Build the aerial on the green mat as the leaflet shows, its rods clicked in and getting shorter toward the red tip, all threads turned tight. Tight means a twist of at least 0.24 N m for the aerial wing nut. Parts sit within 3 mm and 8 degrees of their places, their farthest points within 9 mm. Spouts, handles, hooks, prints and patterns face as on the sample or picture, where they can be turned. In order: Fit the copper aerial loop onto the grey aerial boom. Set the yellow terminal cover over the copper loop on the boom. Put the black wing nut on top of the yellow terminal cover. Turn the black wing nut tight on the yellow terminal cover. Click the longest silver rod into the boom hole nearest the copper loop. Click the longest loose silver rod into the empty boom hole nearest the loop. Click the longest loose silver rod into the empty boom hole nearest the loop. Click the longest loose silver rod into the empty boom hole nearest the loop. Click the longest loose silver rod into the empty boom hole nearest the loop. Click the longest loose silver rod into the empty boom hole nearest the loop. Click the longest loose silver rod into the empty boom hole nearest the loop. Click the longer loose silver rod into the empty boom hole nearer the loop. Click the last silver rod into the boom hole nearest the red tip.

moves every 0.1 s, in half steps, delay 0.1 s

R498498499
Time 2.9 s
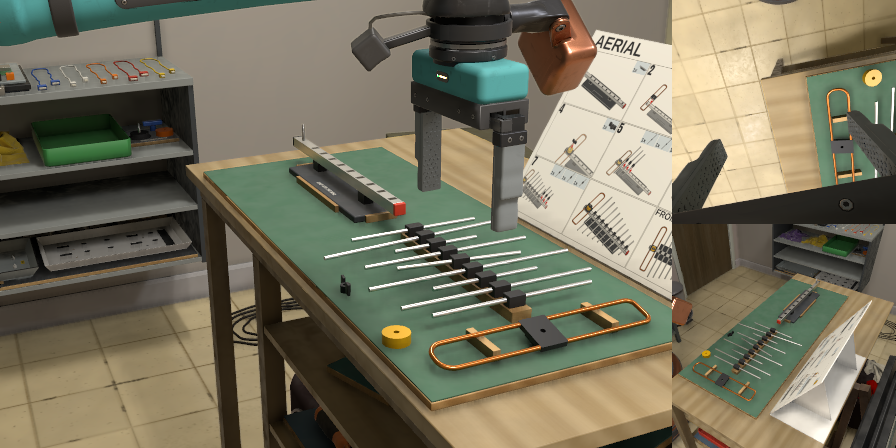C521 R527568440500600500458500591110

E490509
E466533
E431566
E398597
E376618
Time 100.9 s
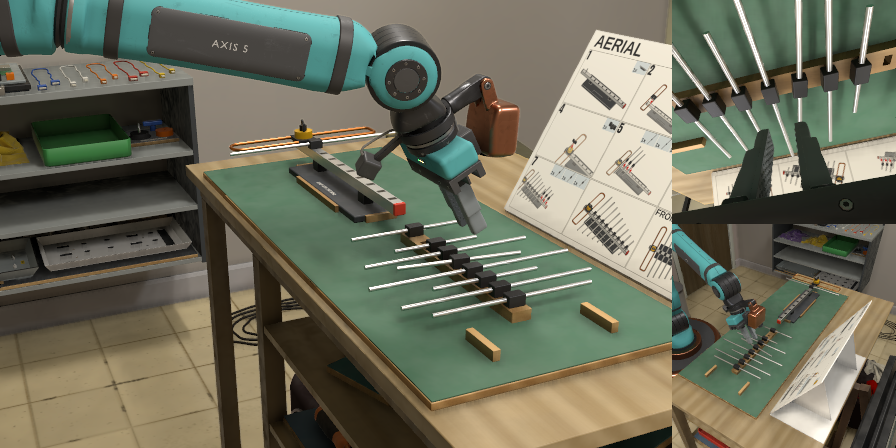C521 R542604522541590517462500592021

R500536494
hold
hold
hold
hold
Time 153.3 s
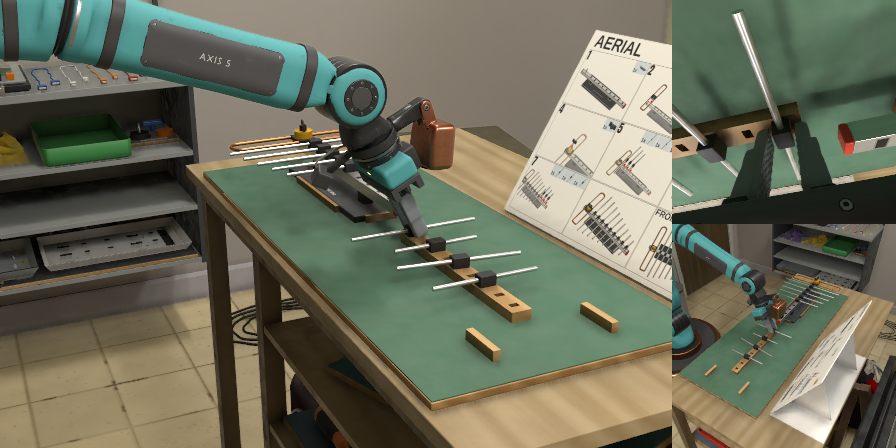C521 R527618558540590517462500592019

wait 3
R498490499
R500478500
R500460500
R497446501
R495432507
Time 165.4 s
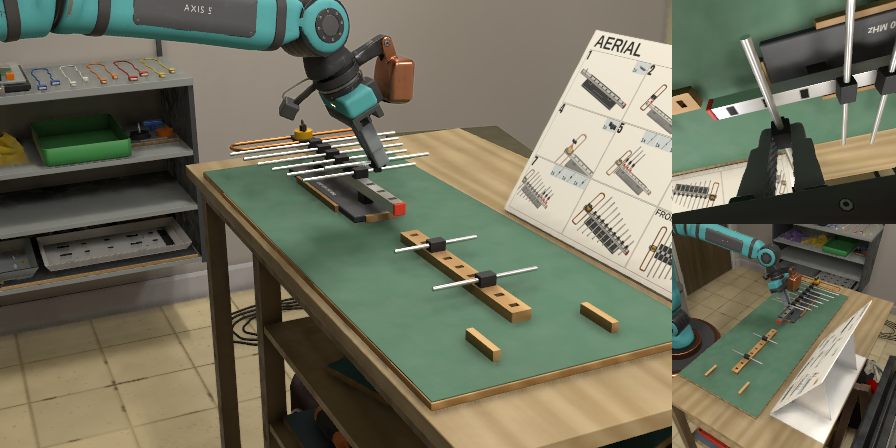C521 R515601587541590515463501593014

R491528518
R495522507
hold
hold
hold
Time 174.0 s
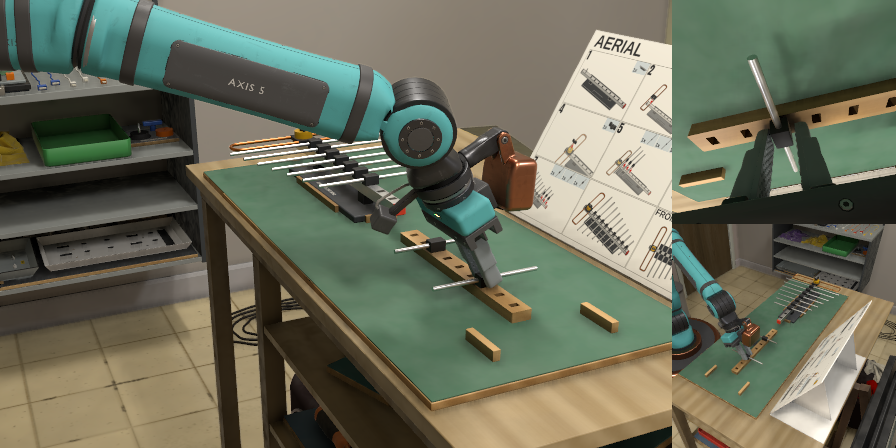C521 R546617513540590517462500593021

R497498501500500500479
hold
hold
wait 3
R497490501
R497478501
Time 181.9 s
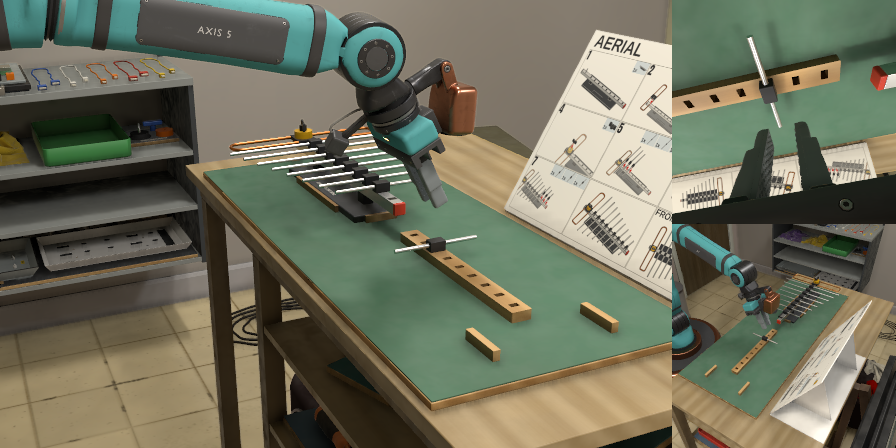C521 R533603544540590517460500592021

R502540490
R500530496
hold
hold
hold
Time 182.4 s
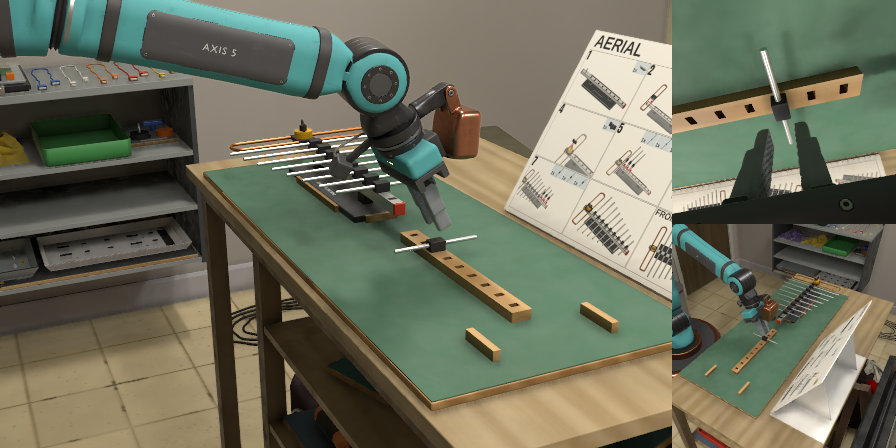C521 R534610543540590517460500592021

hold
R498508499500502500500
R498518499
R498530499500504500500
R497536501
R497534501
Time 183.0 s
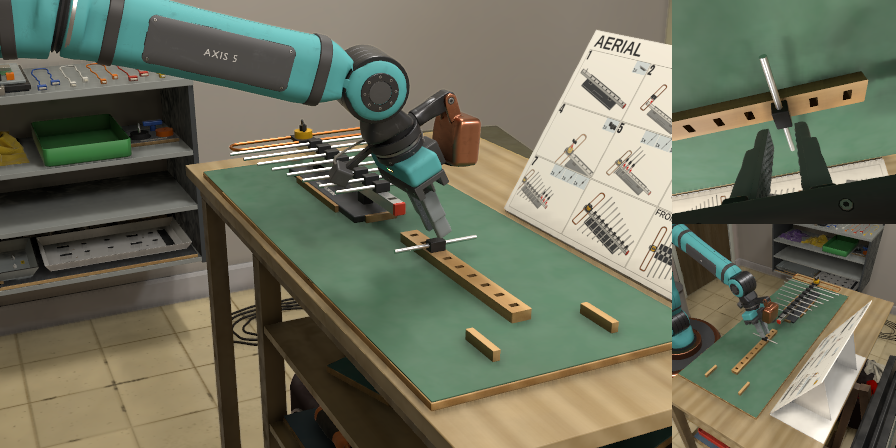C521 R534613543540590516462500592021

R498528499
R498518499
hold
hold
hold
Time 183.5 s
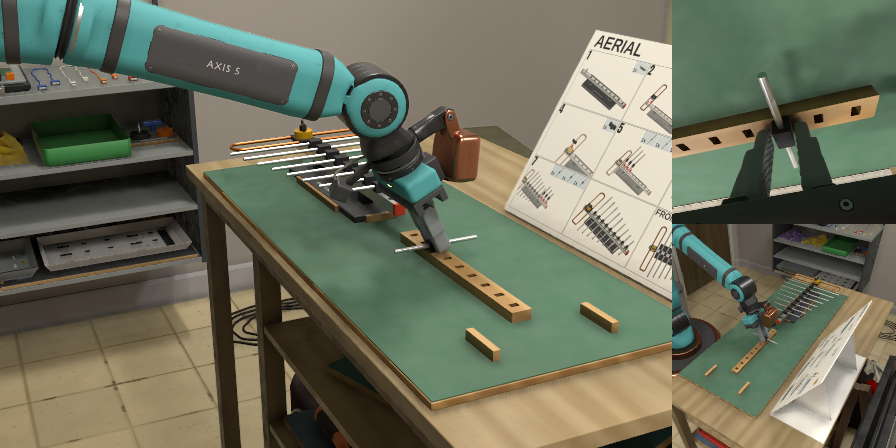C521 R533617543540590516462500593021

hold
R498498499500500500479
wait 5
R498496499
R498486499
R497472501
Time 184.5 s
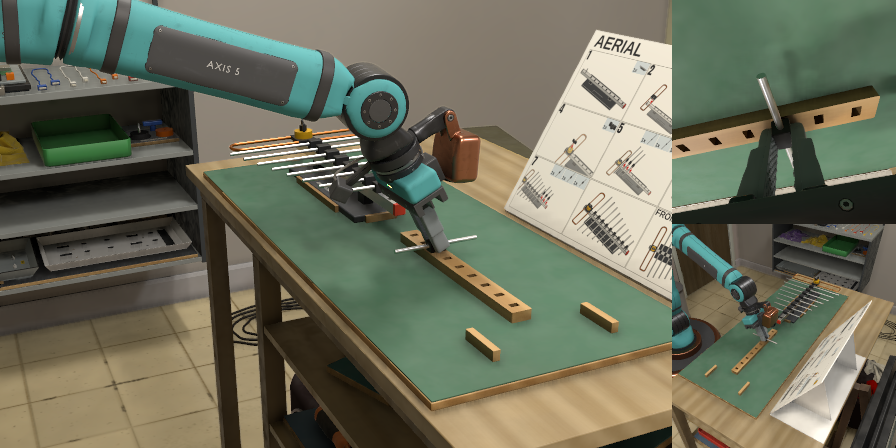C521 R533618543540590516462500593014

R497454501
R497440503
R493426512
R488418525
R475424557
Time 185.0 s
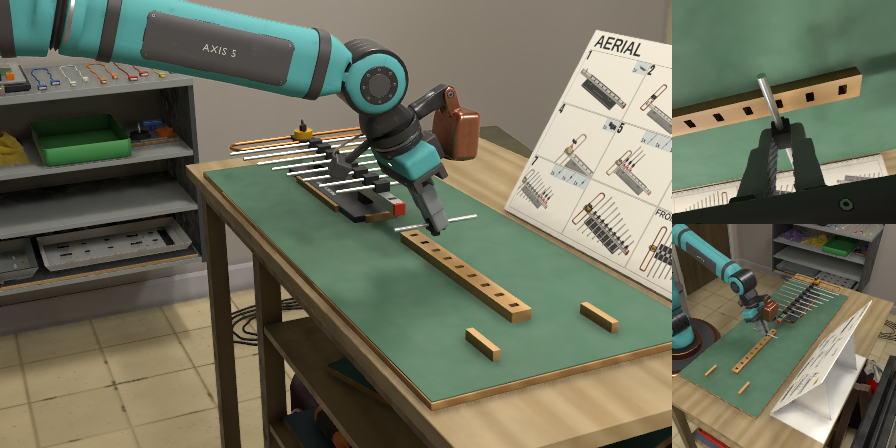C521 R533609543540590516462500593014

R463438586
R453460610
R447478621
R450494613
R455504600
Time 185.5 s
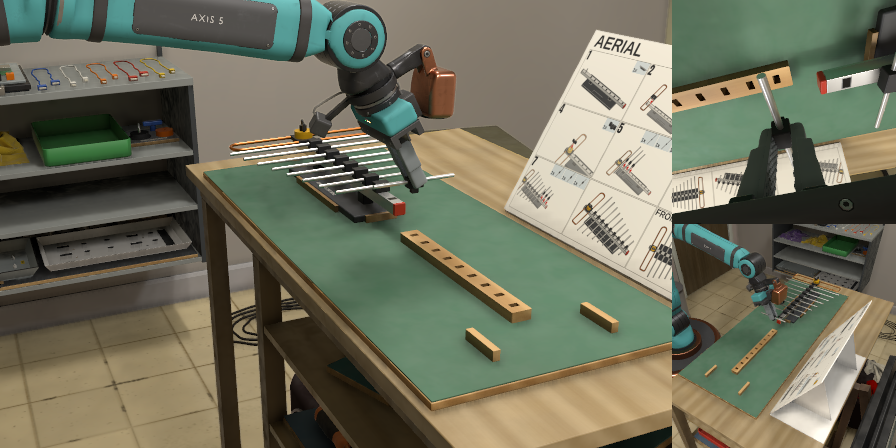C521 R526599560540590516462501593014

R464514578
R473520556
R482526534
R491528518
R495522507
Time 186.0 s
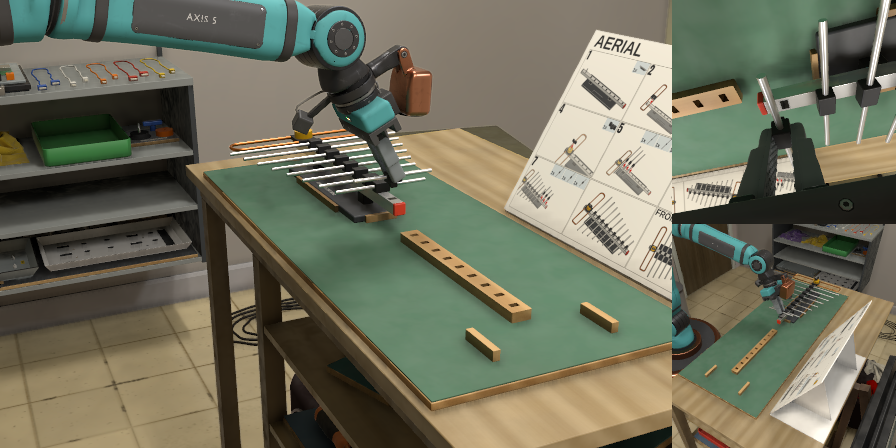C521 R521603573540590516462500593014

hold
hold
hold
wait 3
R498504499
R500508500
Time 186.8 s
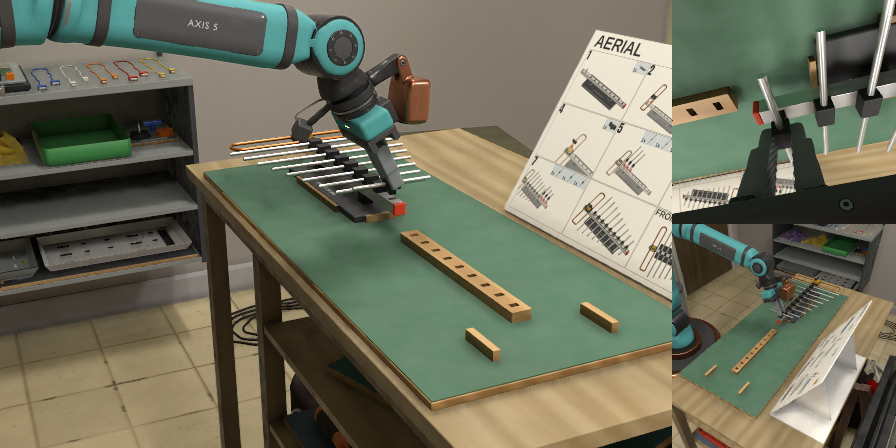C521 R520605574540590516462500593014

R500514500
R500518500
R498524499
R498528499
R498532499
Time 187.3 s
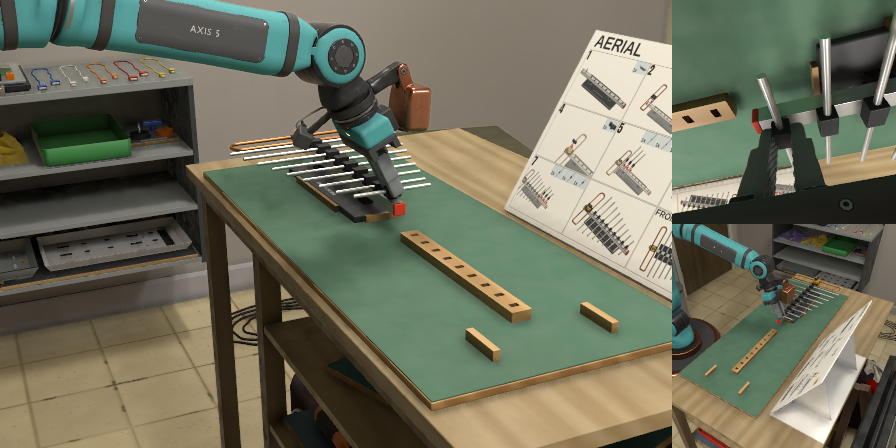C521 R520609574540590516462500593014

R498534499
R498536499
R498534499
R498524499
R498514499
R498504499
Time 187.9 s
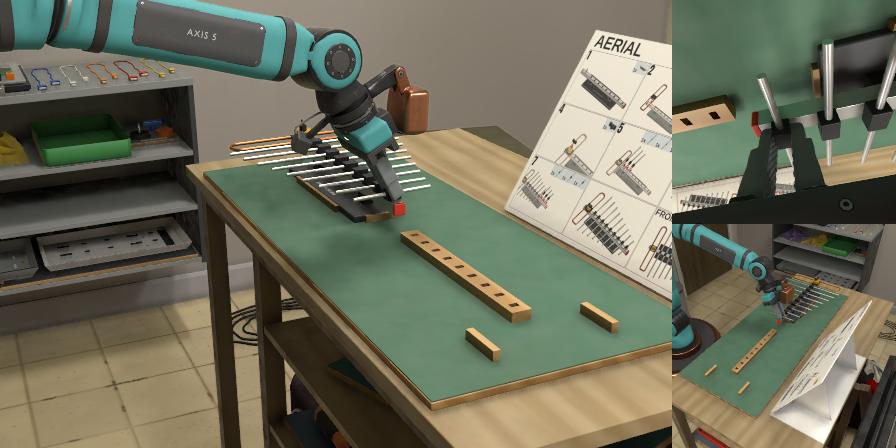C521 R520609574542589517462500593014

R498496499
R498494499
hold
hold
hold
R498494499502500501517
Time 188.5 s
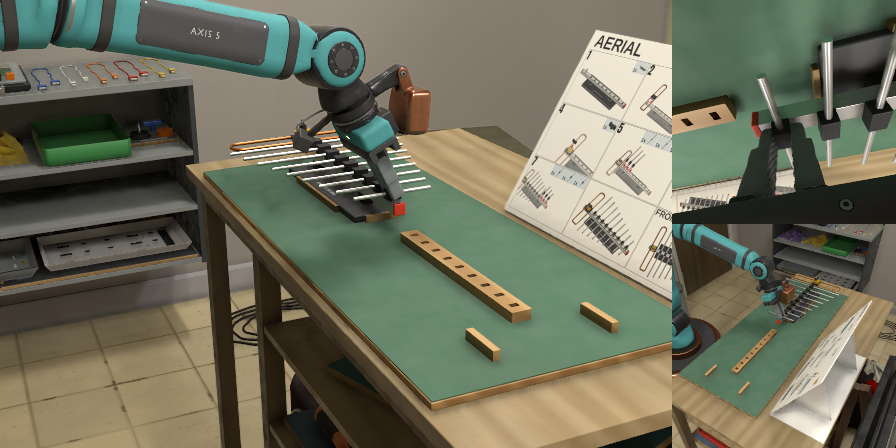C521 R520609574540590516462500593014

hold
hold
hold
R498494499
R498482499
R498464499
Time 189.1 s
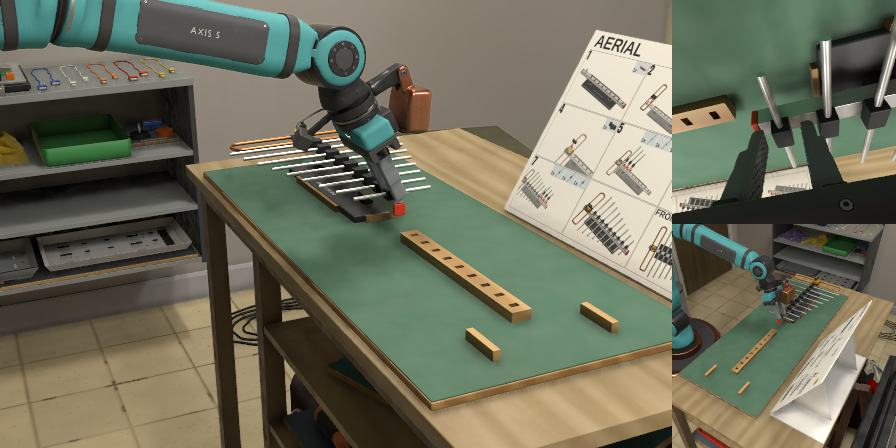C521 R520609574540590517462500593031

R497444501
R493430506
R481418525
R468412547
R450410575
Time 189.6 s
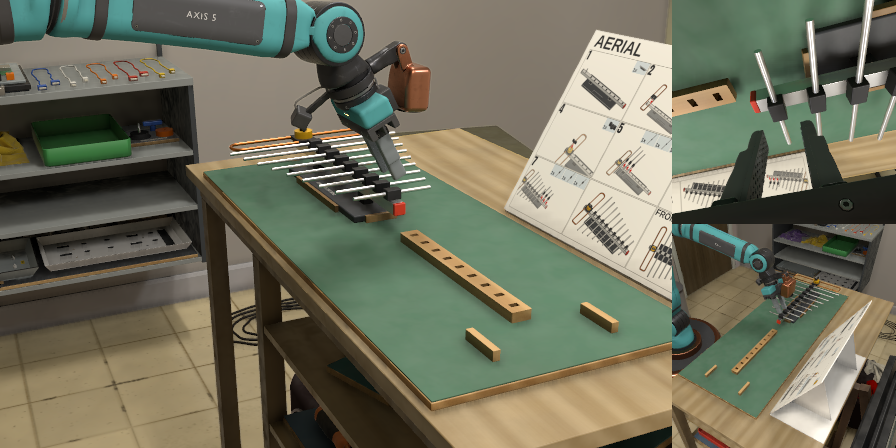C521 R520599575540590517462500593031

R439412592
R433416600
R434422598
R444436583
R459450563
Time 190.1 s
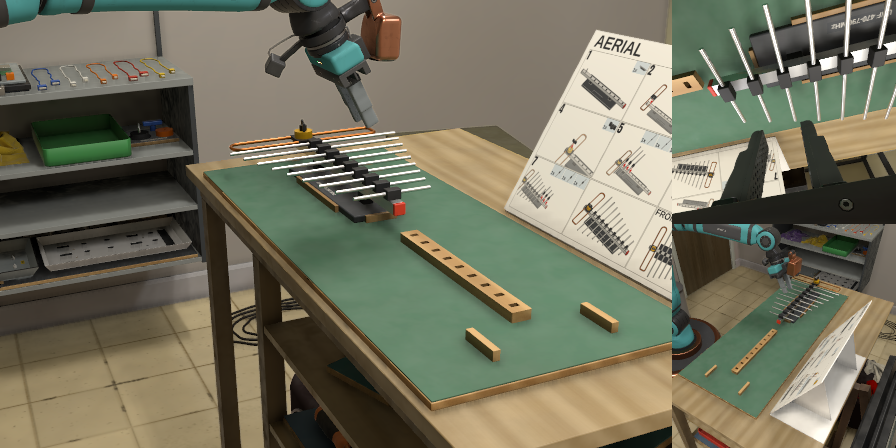C521 R510584591540590516462500593031

R473470539500500500500
hold
R493492506
hold
hold
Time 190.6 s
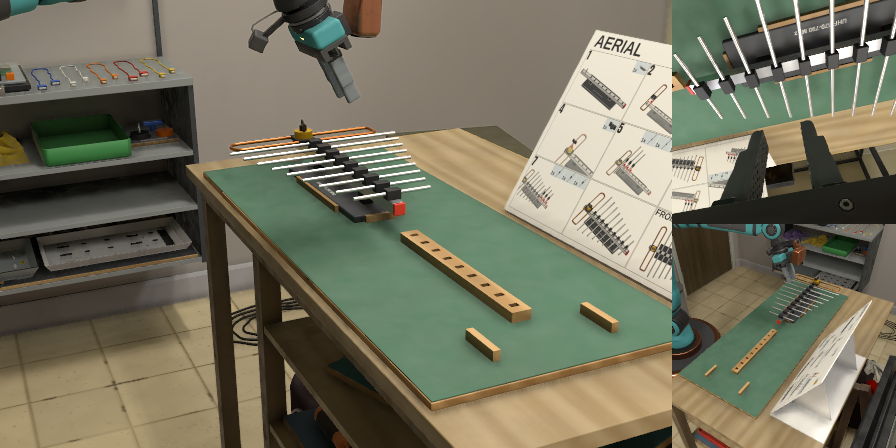C521 R504578599540590516462500593031

hold
hold
hold
hold
hold
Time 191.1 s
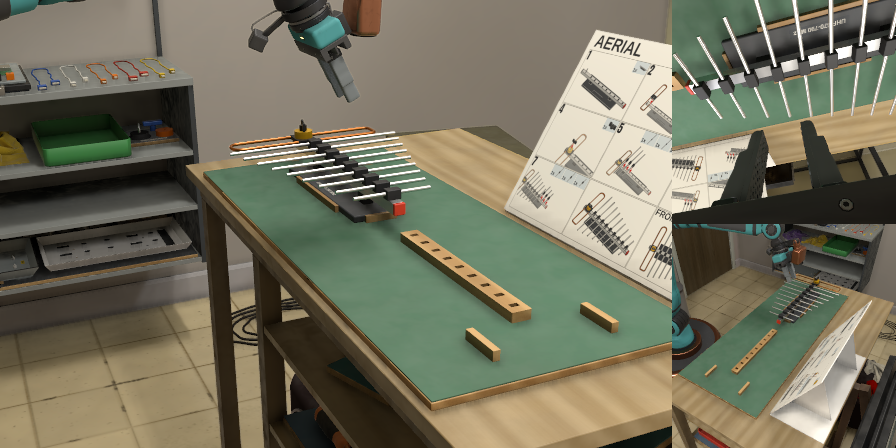C521 R504578599540590516462500593031

hold
hold
hold
hold
hold
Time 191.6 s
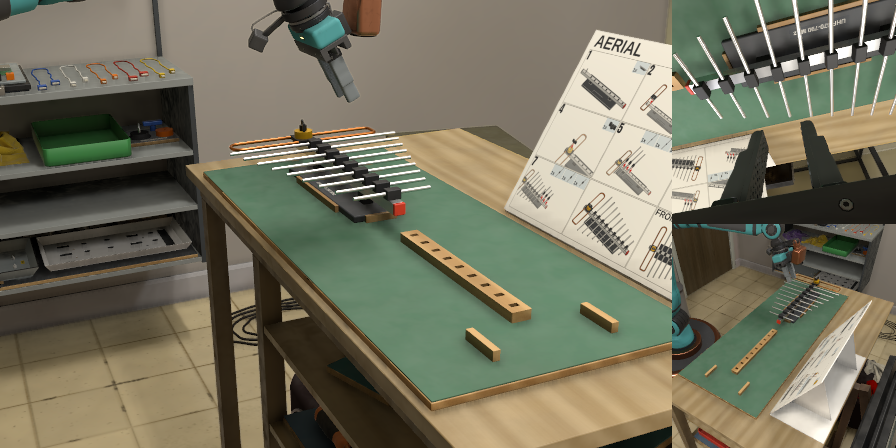C521 R504578599540590516462500593031

done
